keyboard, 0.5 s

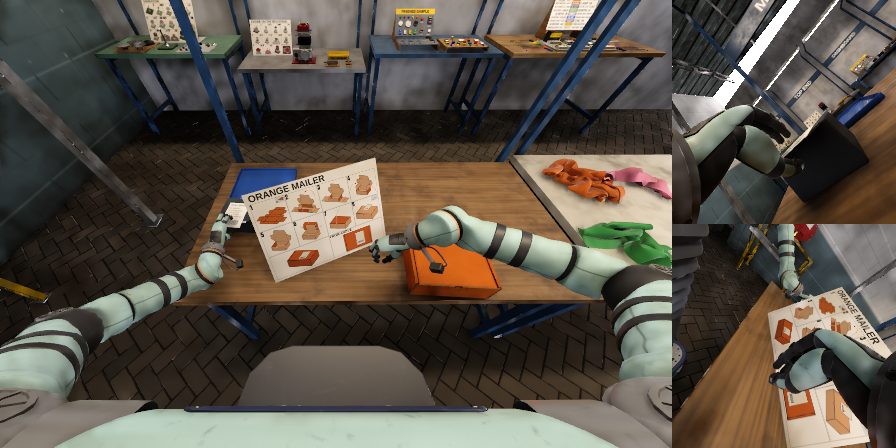R 125 548 305, -8 100 1, -97 -8 23, 6, tips 13 30 105, 18 49 105, 3 49 105. L -369 618 480, -5 62 78, 4 78 -62, 35, tips 13 -15 105, 18 -63 105, 3 -63 105. Base. Head 0 50. Camera 1497, 0 79 62, 100 0 0

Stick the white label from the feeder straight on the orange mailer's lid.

L> x13 thumb 0 -7 0 index 0 7 0 middle 0 7 0
